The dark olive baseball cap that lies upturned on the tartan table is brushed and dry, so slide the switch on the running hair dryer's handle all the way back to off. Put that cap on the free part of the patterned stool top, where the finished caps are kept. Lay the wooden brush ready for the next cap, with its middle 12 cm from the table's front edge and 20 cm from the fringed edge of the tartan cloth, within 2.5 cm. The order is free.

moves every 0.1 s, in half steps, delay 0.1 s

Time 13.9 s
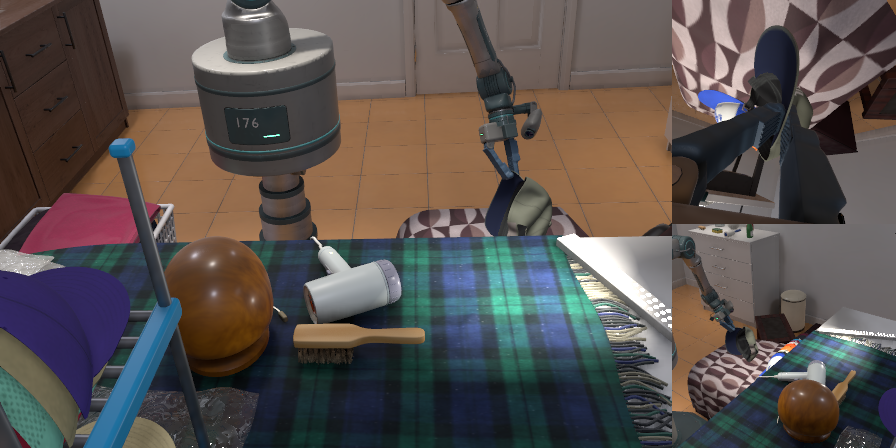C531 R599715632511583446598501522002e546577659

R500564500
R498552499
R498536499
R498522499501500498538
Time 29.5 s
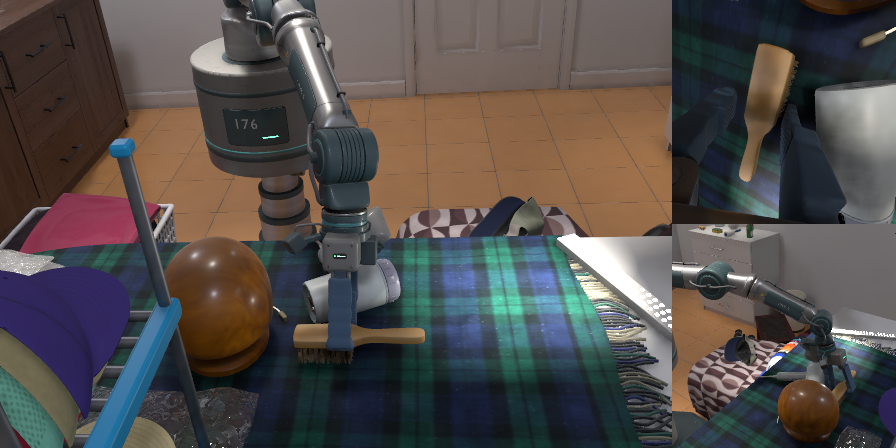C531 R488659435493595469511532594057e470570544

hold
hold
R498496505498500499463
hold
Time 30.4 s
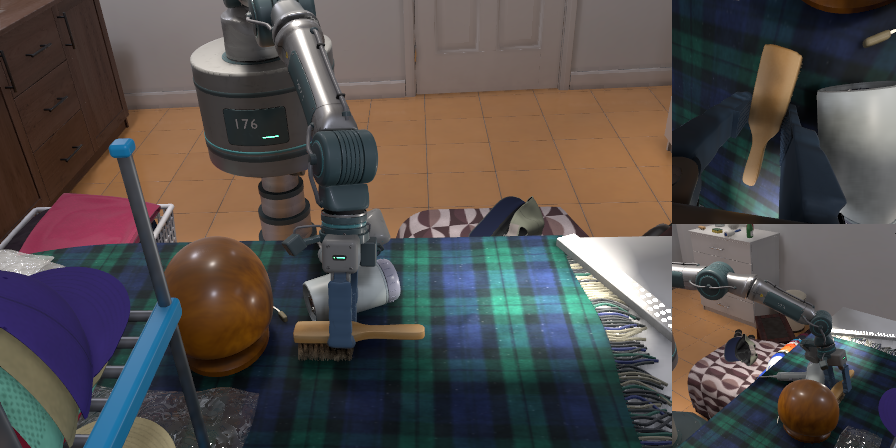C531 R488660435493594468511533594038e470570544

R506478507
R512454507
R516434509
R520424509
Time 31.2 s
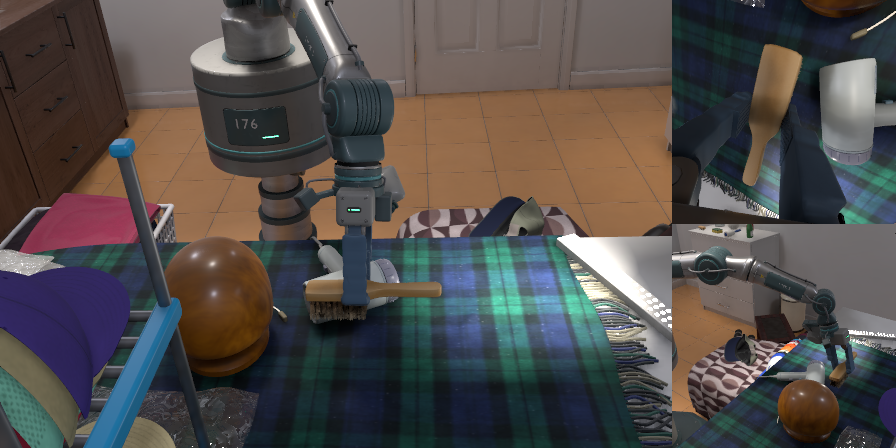C531 R495642436493594468511533594038e473558546

hold
hold
R509492510
R522486519
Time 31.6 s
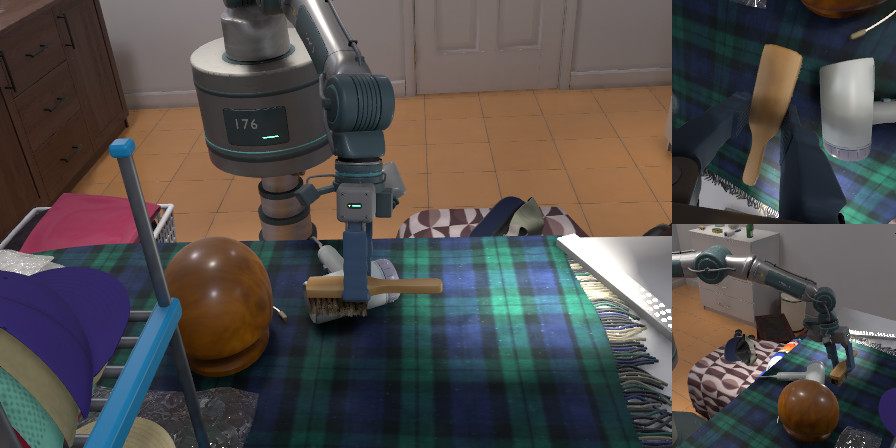C531 R495641436493594468511533594038e473557546

R546478535
R563474550502500501500
R575476564
R578484571
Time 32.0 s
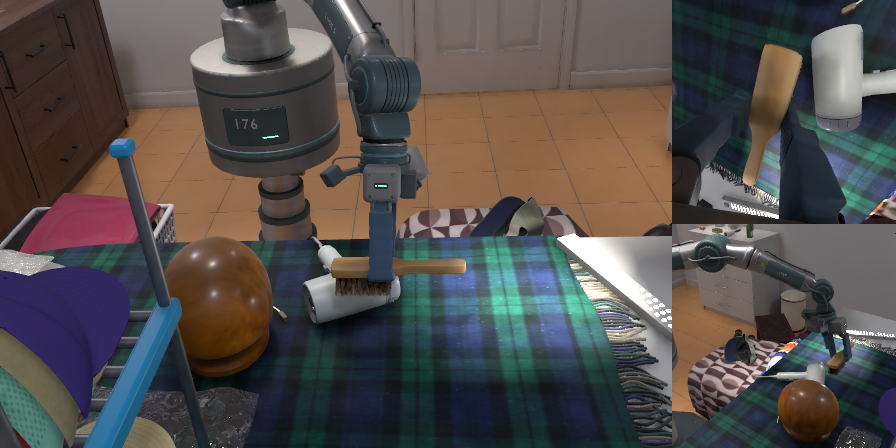C531 R506637443493594468511533594038e478549549

R575492577
R571498582
R562506587
R553516587
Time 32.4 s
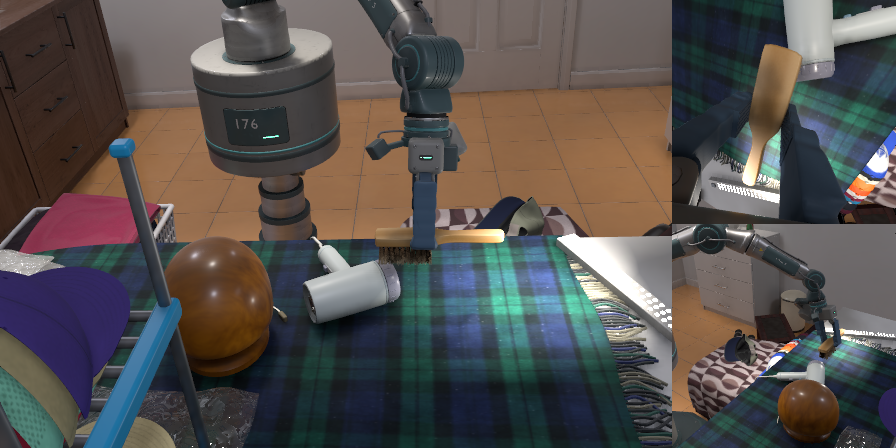C531 R522637459493594468511533594038e487538557

R540534577
R526554564500500500500
R510570542
R499574522
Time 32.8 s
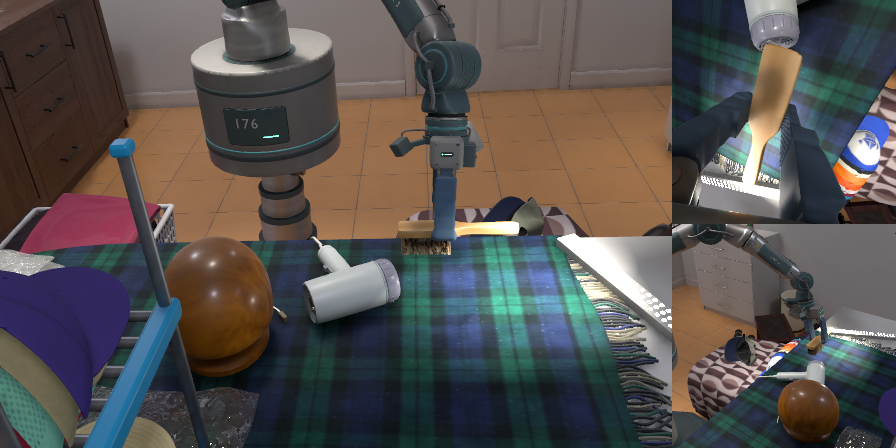C531 R530646474492594468511533594038e493532563

R494562508
R494544504
R495524502
R497512503500500500518
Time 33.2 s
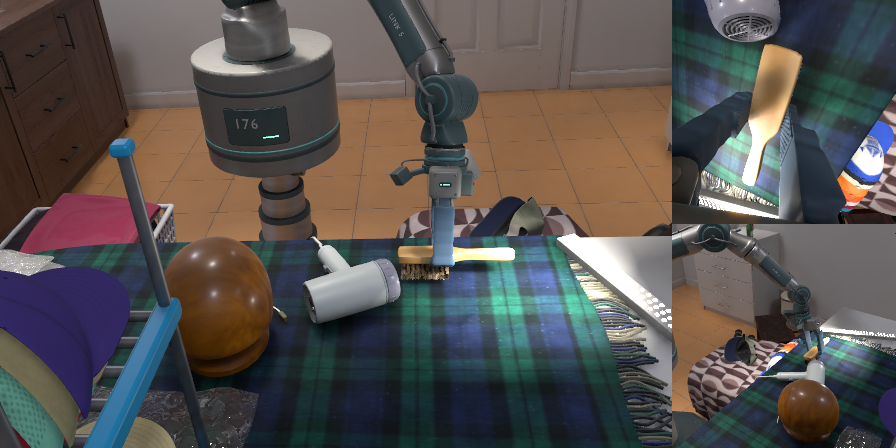C531 R529659475492595468511532594038e495539561

hold
hold
hold
hold
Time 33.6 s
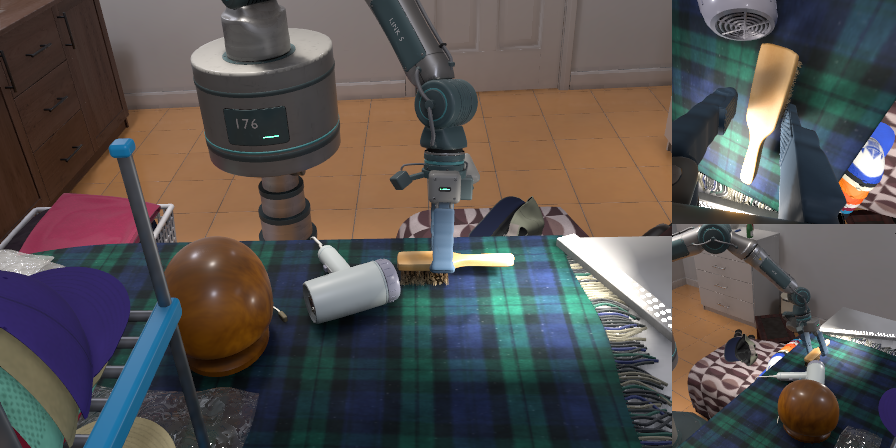C531 R529660475492595468511532594056e495540560

hold
R498488505
R500476511498500499504
R498454519
R496434529500500500516
R488416536
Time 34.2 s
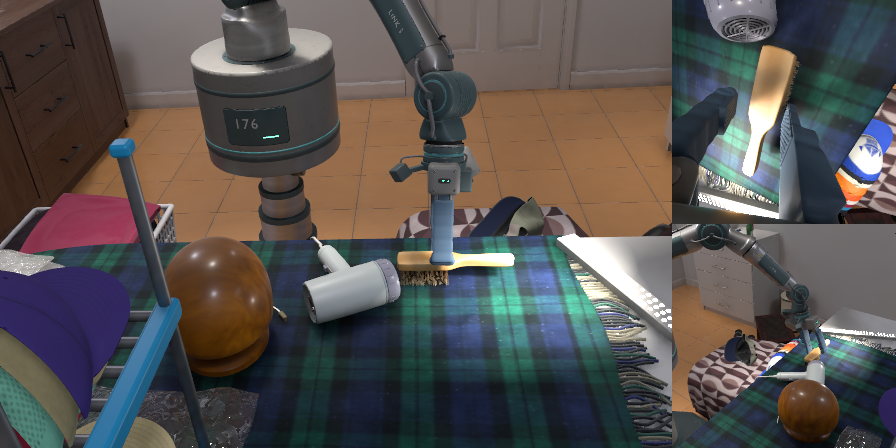C531 R529656477493594468511533594056e494535562

R480408541500500500515
R474408543
R472414543502500501506
R479434532
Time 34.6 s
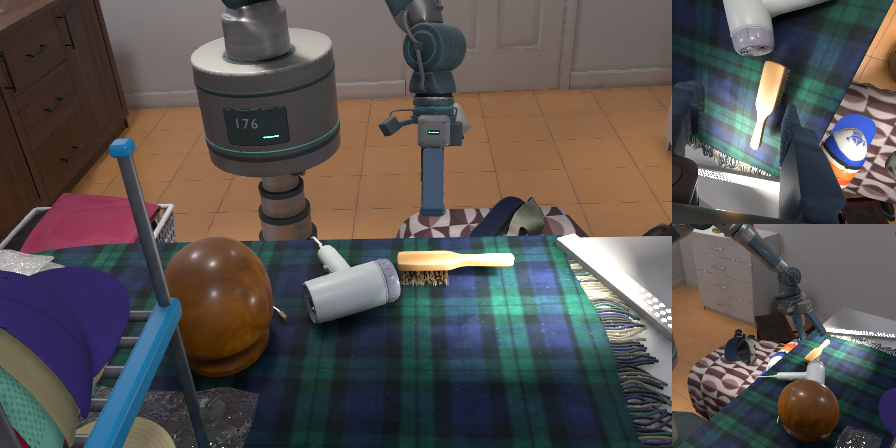C531 R526638485493594467511534594086e490518570

R487458520
R493480510
hold
hold
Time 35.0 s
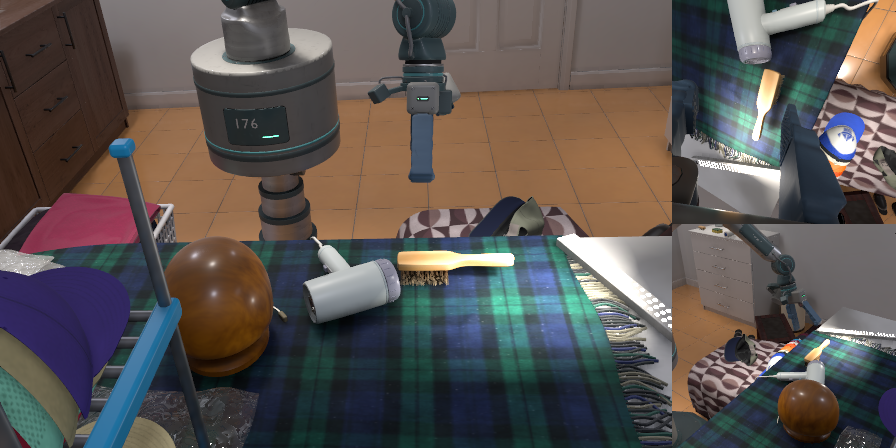C531 R523629489493594468511533594090e487510575

hold
hold
hold
hold
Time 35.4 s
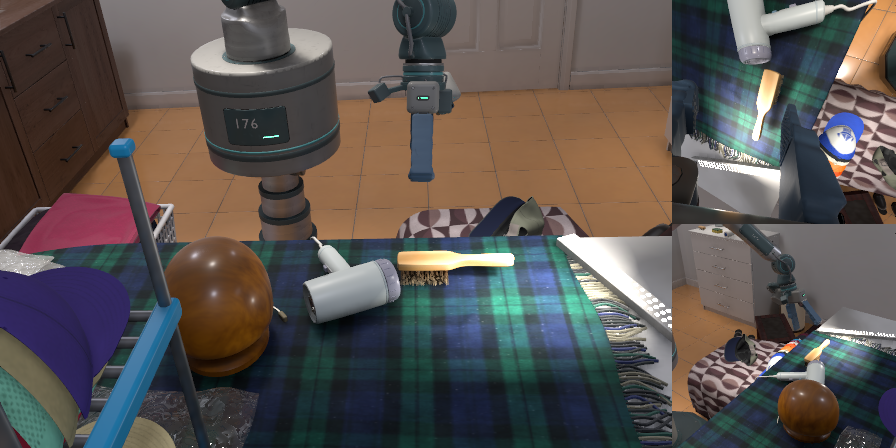C531 R523629489493595468511532594090e487510575

hold
hold
hold
hold
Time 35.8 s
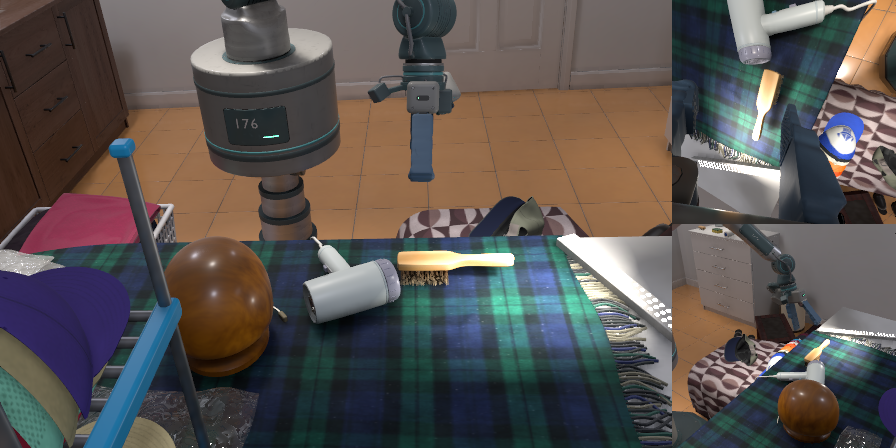C531 R523629489493595468511532594090e487510575

done
